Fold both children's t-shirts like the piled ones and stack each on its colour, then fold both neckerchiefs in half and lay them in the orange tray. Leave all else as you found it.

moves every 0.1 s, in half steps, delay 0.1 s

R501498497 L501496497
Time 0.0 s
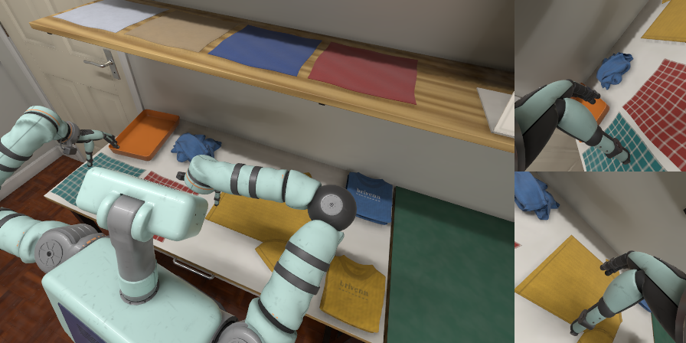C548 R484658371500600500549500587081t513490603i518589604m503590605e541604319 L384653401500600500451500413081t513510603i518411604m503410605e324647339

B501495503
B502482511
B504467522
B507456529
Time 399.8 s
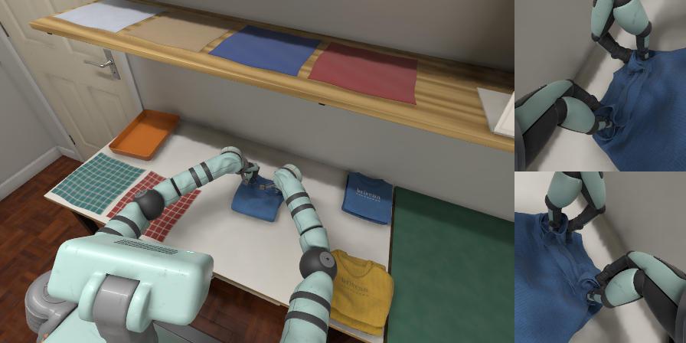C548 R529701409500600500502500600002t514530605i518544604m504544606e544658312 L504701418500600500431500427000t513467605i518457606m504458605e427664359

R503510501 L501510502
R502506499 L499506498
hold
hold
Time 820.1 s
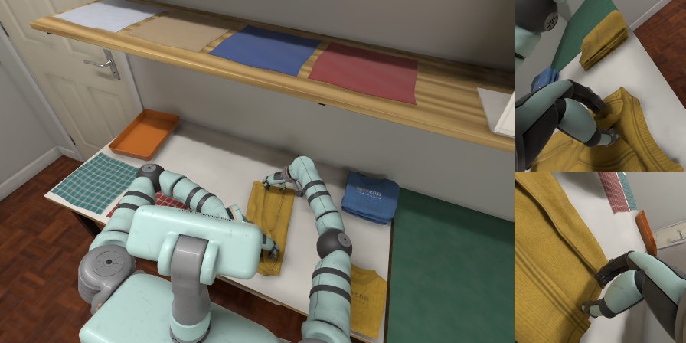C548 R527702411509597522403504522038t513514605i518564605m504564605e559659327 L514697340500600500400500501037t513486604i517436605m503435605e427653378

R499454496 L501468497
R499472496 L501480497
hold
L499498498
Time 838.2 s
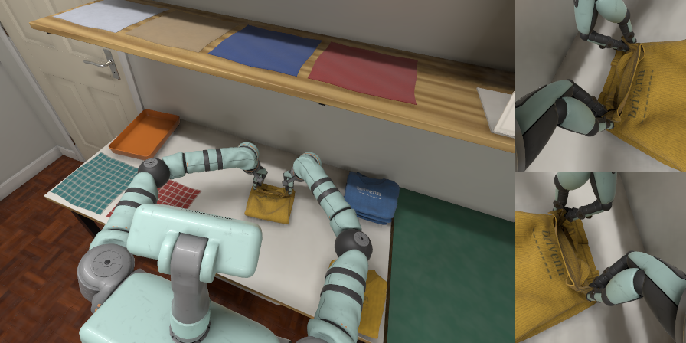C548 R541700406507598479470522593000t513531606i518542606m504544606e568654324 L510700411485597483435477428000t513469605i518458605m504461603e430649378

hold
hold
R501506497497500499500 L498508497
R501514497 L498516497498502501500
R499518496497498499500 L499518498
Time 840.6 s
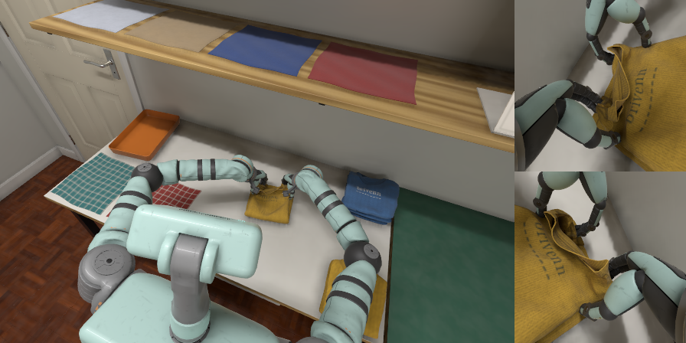C548 R540705409500600499471501596045t513510604i518568605m503567605e575660319 L511704413500600500435500424045t513489604i518431605m503432606e423655378

R500494500512502504500 L501494502511500491500i500501500
R498496501512502504500 L500494500511500491500
R498496501512502504500 L502494499511498491500
R500494500514502503500 L503494501509498492500
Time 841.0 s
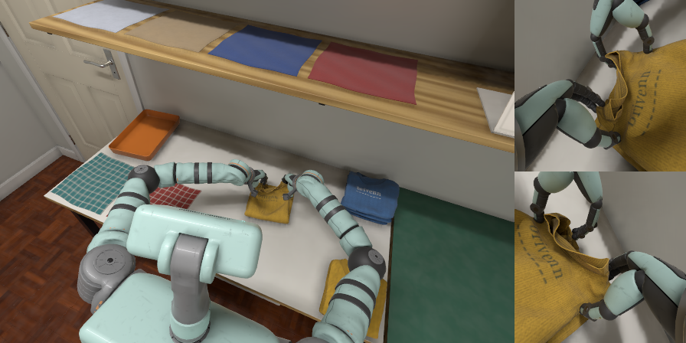C548 R540704410497600509473490596045t513511604i518568605m503567605e578662316 L512704413507599508436510424045t513489604i518432605m503432606e420657378

R498494501514502503500 L503494501509498492500
R494496506 L506496506
R493496512 L511498510
R491496515 L512498511
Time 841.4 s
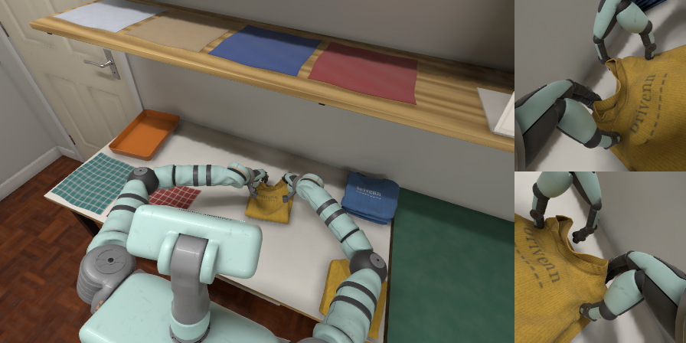C548 R539704412496599517474483595045t513511604i518568605m503567605e579664315 L513703415511599513437517424045t513489604i518432605m503432606e420659377

R494498516 L510498512
R497498517 L510496515
R499496517 L508496516
R499496517 L506498517
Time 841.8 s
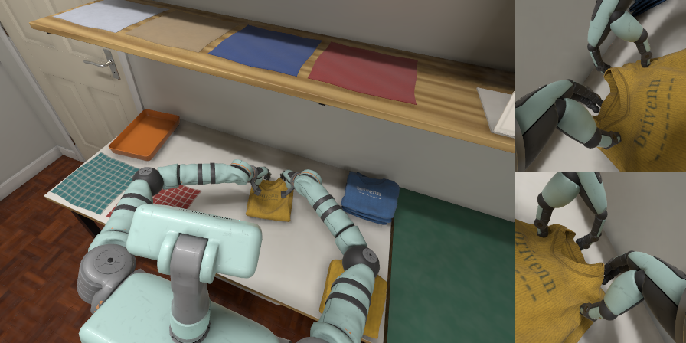C548 R538704417495599516474483595045t513510604i518568605m503567605e574664319 L516704419511599513437517424045t513489604i518432605m503432606e424659377

R501498516 L504498517e514496500
R503498515 L504498517502500499500
R505496516 L504496517
R504496517 L503494515
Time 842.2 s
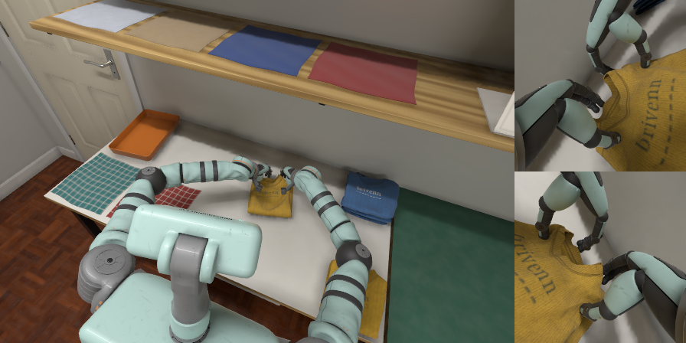C548 R539704420496599516474483595045t513510604i518568605m503567605e571664321 L517704423511598513437517424045t513489604i518432605m503432606e425658378

R503492515 L503492515
R504484509 L500484512
R505476504 L497476507
R507466500 L492466503
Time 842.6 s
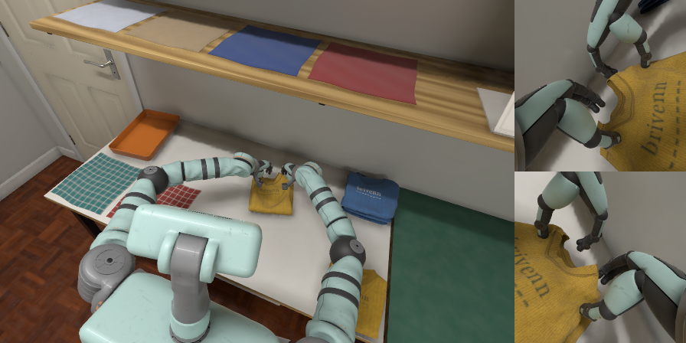C548 R540701424495599516474483595045t513510604i518568605m503567605e567662323 L517701427511598513437517424045t513489604i518432605m503432606e427657378

R508458495 L490458499
R510450489e512474500 L490452495
R507448488e511472498 L490450492
R503466491 L494466494
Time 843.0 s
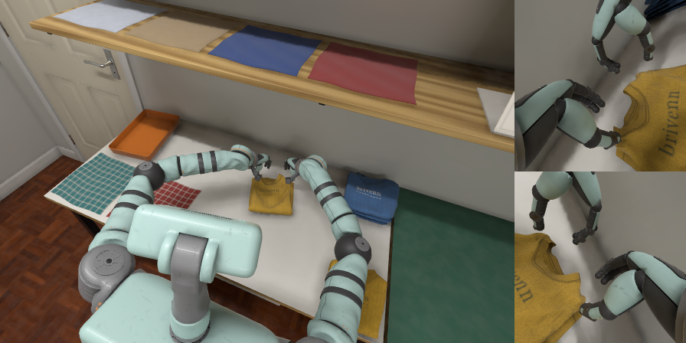C548 R542692423496599516474483595045t513511604i518568605m503567605e570656323 L515692427511598514438518424045t513489604i518432605m503432606e424652378

hold
L499498498
hold
R498496494500498500500t500498500i500502500m500502500 L497496495501502502500t500502500i500498500m500498500
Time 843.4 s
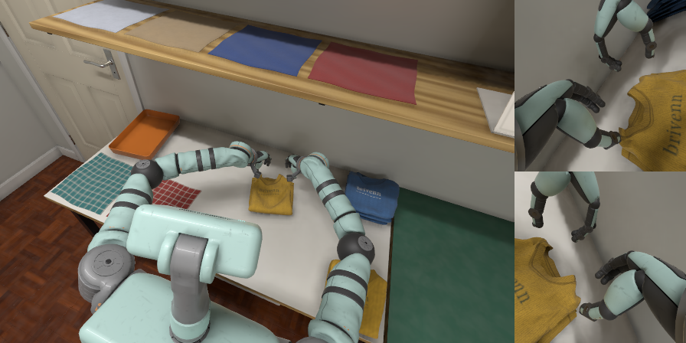C548 R542691423496599516474483595045t513511604i518568605m503567605e570656323 L515691426511598513438518424045t513489604i518432605m503432606e424651378

R497496488504486499500 L488496489503512501500
R495496482506474498500m500502500 L477498484504522499500
R493498478506468498500 L475498483507526500500
R491500479508466497500 L473498484507526500500
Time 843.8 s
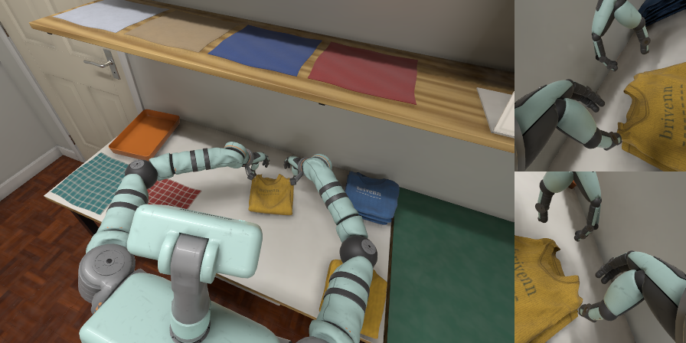C548 R541691421494598519461481590048t513509604i518569605m503569605e572657321 L512691424512598515429519432048t513491604i518431605m503430606e420651378

R493500478508468497500 L472498483507526500500
R493498478506468498500 L472500483507528500500
R493498478506466498500 L475498483507528500500
R494500480506466498500 L475500483506526501500
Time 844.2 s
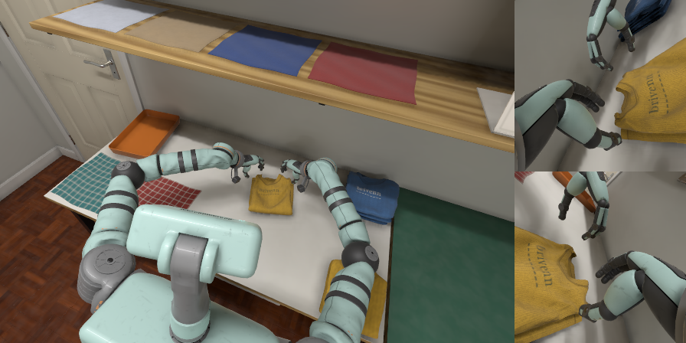C548 R540691417491597522439477576048t513509604i518569605m503570605e574661319 L506691421516597518417523450048t513491604i518431605m503430606e410652377

R494500480506468498500 L474498481506526501500
R491498479508468497500 L474498481507526500500
R493498478508468497500 L473498484507526500500
R494498480506468498500 L473500484506528501500
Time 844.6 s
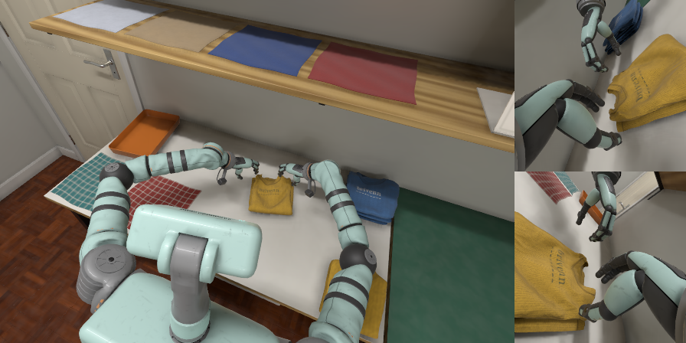C548 R538691412486596525420474554048t513509604i518569605m503570605e573665319 L499691418520596520408525471048t513491604i518431605m503430606e401652375

R494498480505468497500 L475500483506528501500e478502493
R494498480505468497500 L475498483507526500500e480504491
R493500478506468498500 L474498481507526500500e480512491
R493498478508468497500 L475498480507528500500e483514492
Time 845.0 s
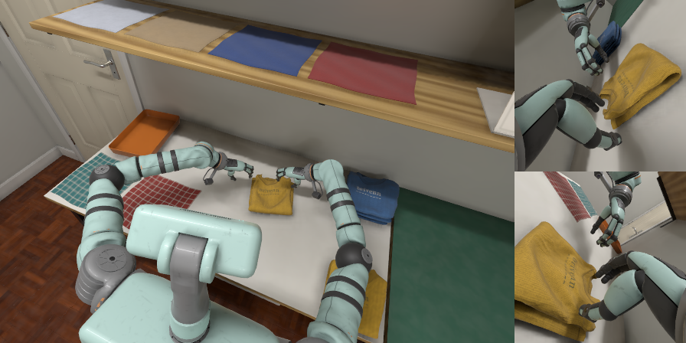C548 R537692409482595525410474534048t513509604i518569605m503570605e571665320 L494691415523595521404526490048t513491604i518431605m503430606e396652373

R494500480506468498500 L475500483506528501500
R495498482506470498500 L476498485506524501500
R496498486503480498500 L486498490504516499500
hold
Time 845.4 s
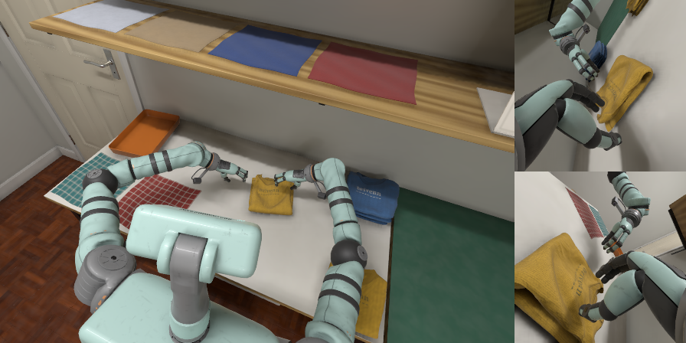C548 R535692406477594526404474511048t513509604i518569605m503570605e568664322 L489692412527594520404526509048t513491604i518431605m503430606e392655371

hold
hold
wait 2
R501496494
R503496493
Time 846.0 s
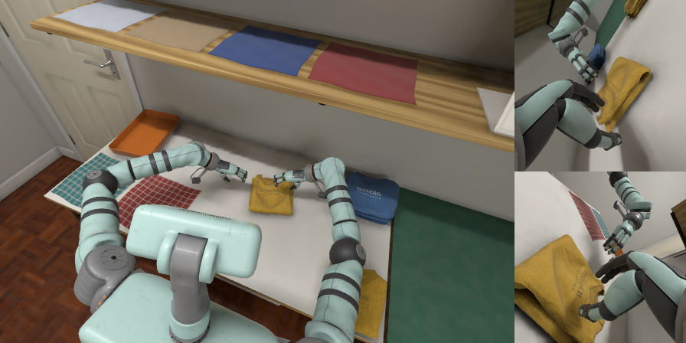C548 R535692406477594525404474510048t513509604i518569605m503570605e567664323 L489692412528594520404526511048t513491604i518431605m503430606e391655371

hold
hold
hold
B503497500
B512489500
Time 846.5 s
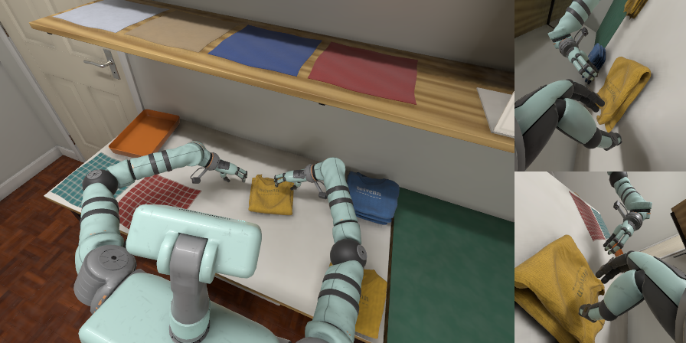C548 R535692405477594525404474510048t513509604i518569605m503570605e568664323 L489692412528594520404526511048t513491604i518431605m503430606e392655371

B521479501
B525475501
B521479500
B512489500
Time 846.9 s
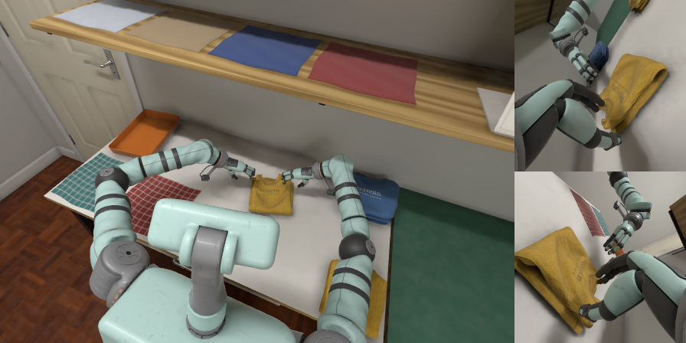C548 R545692410477594525404474510048t513509604i518569605m503570605e577664327 L499692416527594520404526510048t513491604i518431605m503430606e402656375

hold
hold
hold
hold
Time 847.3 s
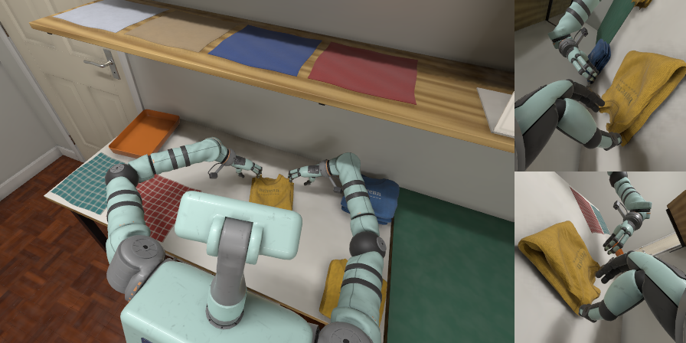C548 R548691411478594525404475510048t513509604i518569605m503570605e581664328 L501691417528594520404526511048t513491604i518431605m503430606e405655376

hold
hold
hold
hold
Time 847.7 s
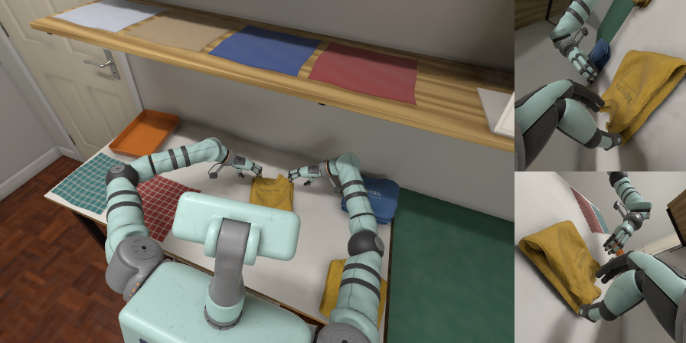C548 R549693412477594525404474510048t513509604i518569605m503570605e581664329 L503692418527594520404526510048t513491604i518431605m503430606e405655376

hold
R498510497 L504510495
R495524496 L508524495
R495528496 L510528493
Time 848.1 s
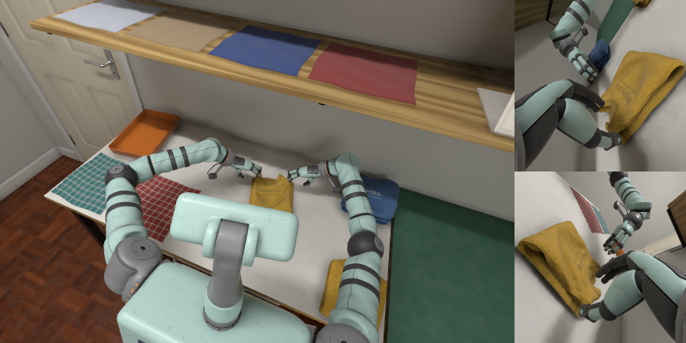C548 R548694411477594525404474510048t513509604i518569605m503570605e581665328 L503694417527594520404526510048t513491604i518431605m503430606e405657376

R493526497 L507526493501500502500
R492524495501502497500 L506526491
R494524494 L506524491
R497518495500500500500 L504518495498500501500
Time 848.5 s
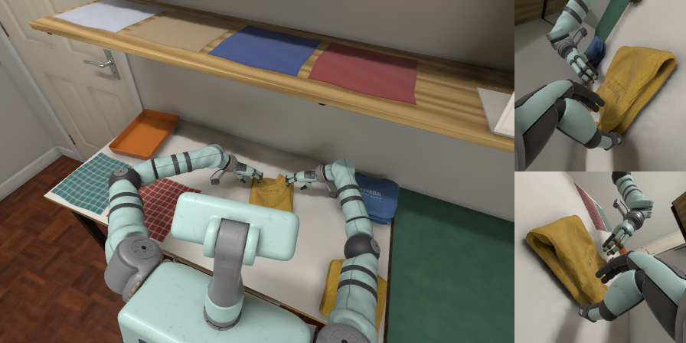C548 R547700412478594525404475510048t513509604i518569605m503570605e580668328 L504700416527594520404525511048t513491604i518431605m503430606e406659376

R499512496 L501512497
R499510496 L501510497
R499508496 L501510497
R499508496 L501508497
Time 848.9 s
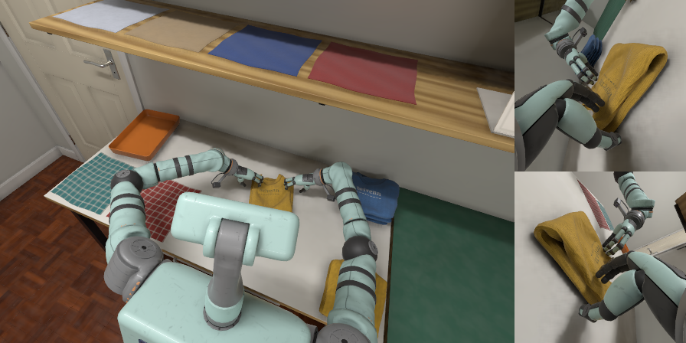C548 R547704411478594525404475510048t513509604i518569605m503570605e579670328 L505704416526594519404525510048t513491604i518431605m503430606e407662376

R499508496 L501508497
R501508494 L501508497
R501508494 L501508497
hold
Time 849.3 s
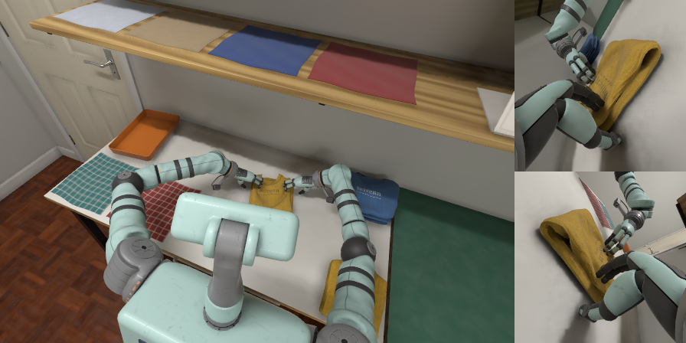C548 R547707411478594525404475510048t512509604i518569605m503570605e578671328 L505707416527594520404525510048t513491604i518431605m503430606e407663376

hold
Rt502499501
hold
hold
R497504499501500504500t502503500i500497500m500496500 L503504498501500497500t501496500i500503500m500504500
